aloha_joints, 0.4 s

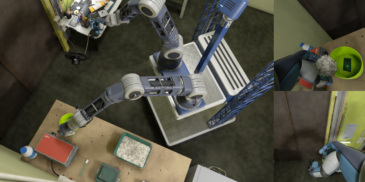R joints 21 19 -30 135 -41 -35 91, 586 -434 273, 67 21 -71, 30 -95 0, 19, tips 14 18 91, 14 62 92, 5 37 62, -8 34 55. L joints -13 62 -15 65 38 19 -27, 916 50 119, 0 -4 -100, -100 9 0, 62, tips 13 -2 105, 18 -77 105, 3 -77 105, -11 -76 102. Torso joints 387. Camera 702 503 1545, -16 -35 -93, -93 36 2
[-0.219, 1.084, -0.255, 1.135, 0.655, 0.340, -0.464, 0.77, 0.013, -0.002, 0.105, 0.018, -0.077, 0.105, 0.003, -0.077, 0.105, -0.011, -0.076, 0.102, 0.369, 0.329, -0.524, 2.350, -0.716, -0.604, 1.582, 0.24, 0.014, 0.018, 0.091, 0.014, 0.062, 0.092, 0.005, 0.037, 0.062, -0.008, 0.034, 0.055, 0.387]

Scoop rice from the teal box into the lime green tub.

[-0.495, 1.170, -0.626, 1.108, 0.527, 0.374, -0.216, 0.59, 0.016, -0.048, 0.094, 0.017, -0.051, 0.103, 0.003, -0.063, 0.103, -0.011, -0.070, 0.102, 0.369, 0.329, -0.524, 2.350, -0.717, -0.605, 1.583, 0.24, 0.014, 0.018, 0.091, 0.014, 0.062, 0.092, 0.005, 0.037, 0.062, -0.008, 0.034, 0.055, 0.387]
